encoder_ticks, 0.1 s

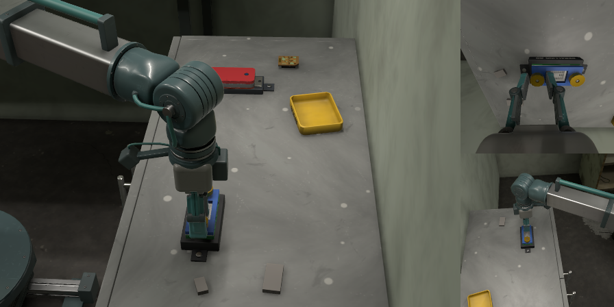R joints 39 89 178 178 0 -89 148, 687 -511 854, 0 0 -100, 12 99 0, 33. Torso joints 601. Base. Camera 697 -1208 1566, 4 76 -64, 100 -8 -3
2488,3065,178,178,2047,1031,3734,33,601,0,0,2048

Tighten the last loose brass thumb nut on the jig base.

2488,3065,178,178,2047,1032,3319,33,601,0,0,2048
